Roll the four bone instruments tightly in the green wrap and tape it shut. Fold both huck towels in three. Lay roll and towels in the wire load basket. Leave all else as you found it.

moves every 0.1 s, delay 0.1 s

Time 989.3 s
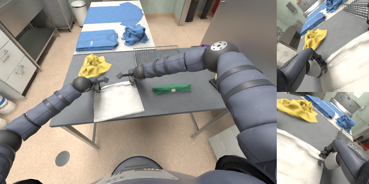C554 R489643379492600502475496597008t515529625i521553626m504552626r487550622l472550610e564555328 L437644364506600505525504403003t515466625i521451625m504445625r487450622l472447609e391597274 E494554

Rt500514497i499494498m500498499 Lt500498499m500505500
Rt501516496i499493497m500499499 Lt500498499m500505500
Rt501513497m500498499 Lt500496499i499501500m500501500
Lt500490498m500501499
Lt501485497i499503499
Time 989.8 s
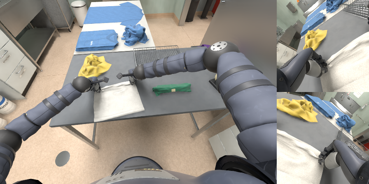C554 R489644379492600502475496597000t515535624i521550625m504550625r487547622l472549609e563555328 L437643364506600505525504403002t515467625i521451625m504449626r487453622l473451609e391597273 E494554

Lt501485496i500505498m500503499
R500506501
Lt500486495
hold
Lm501504498
L499505500t500486496
hold
R501505500
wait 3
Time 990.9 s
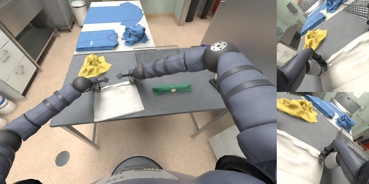C554 R489644379492600502475496597000t515536624i521551625m504550625r487547622l472549609e563555328 L437643364506600506525504403000t516463625i522449626m504447626r487453622l473451609e390597274 E494554

R500506501
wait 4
L499506501
hold
L499505500
hold
hold
hold
L499506501
R501505500
hold
R500506501
hold
hold
Rt501515494i499490496m501496498 Lt501482493i498510496m500506497
Rt503526489i498484494m501493497 L499505500t502471487i498515493m500509496
R501505501t504534483i497480490m501491495 Lt504463481i497520491m501511495
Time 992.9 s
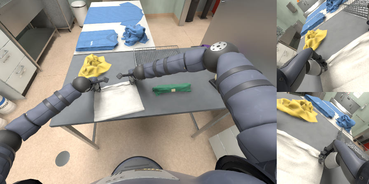C554 R489644379492600502475496597000t515536624i521550625m504550625r487547622l472549609e563555328 L437644364506600506525504403000t516463625i522449626m504447625r487453622l473451609e390597274 E494554

L499504500
R501504500i498479490
Li497521490
Lm499509495
Rt504534483m500491496
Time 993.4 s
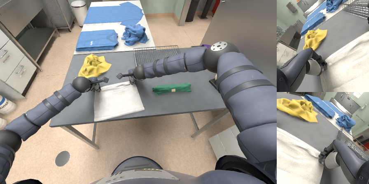C554 R489644379492600502475496597000t515537624i521550626m505550624r487547622l472549609e564555328 L437644363506600505525504403000t516460624i521448626m505449625r487453622l473451609e391597273 E494554

hold
L499503500
Rm501490496
R501503500 L499501500500499500500
R501498499501500500500m500491495 L499497499502499501500
R500493497503500500500t504535483 L500492497503500501500
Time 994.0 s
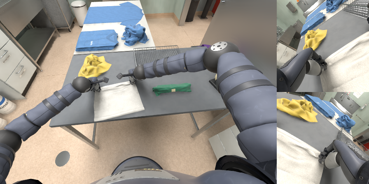C554 R489644379492600502475496597000t515537624i521550625m507549625r487547622l472549609e564555328 L437644363506600505525504403000t515460624i521448626m504450625r487453622l473451609e390597273 E494554

R501491496504500501500 L501490496504500501500
R502491495504500501500 L501491495504500501500
R502492494504500501500m499490495 L501492494505500501500
R501492494504500501500 L501492494505500501500
R501493494504500501500 L501493494504500501500
